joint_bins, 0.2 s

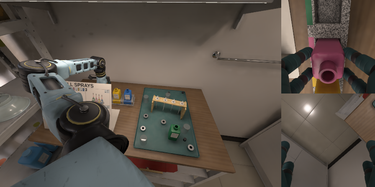R joints 124 31 -109 71 -63 98 128, 536 -189 354, 0 0 -100, 0 100 0, 112, tips 19 -66 131, 19 66 131, -19 66 131, -19 -66 131. L joints 75 111 -96 80 -81 72 16, 227 684 93, 0 0 -100, 66 76 0, 43, tips 19 29 131, 19 -30 131, -19 -29 131, -19 29 131. Torso joints 722. Base. Head 55 43. Camera 100 68 607, 42 60 -68, 82 -58 0

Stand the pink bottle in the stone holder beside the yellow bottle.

128 129 128 128 128 128 128 255 128 128 128 128 128 128 128 128 128 128 128 128 128 129 128 129 128 128 128 84 128 136 130 128 115 131 128 116 131 128 140 131 128 128 128 128 128 128
